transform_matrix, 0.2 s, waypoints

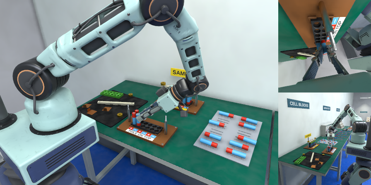R 352 -73 850, -27 72 -64, -93 -36 0, 16. Base. Camera -180 -523 1300, 68 59 -44, 63 -78 -6
matrix: 0.229 -0.934 -0.274 0.352 -0.599 -0.357 0.717 -0.073 -0.767 0.000 -0.641 0.850; gripper: 0.016
base: 0.000 0.000 0.000

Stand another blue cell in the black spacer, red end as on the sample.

matrix: 0.229 -0.934 -0.274 0.352 -0.601 -0.357 0.715 -0.073 -0.765 0.001 -0.643 0.849; gripper: 0.031
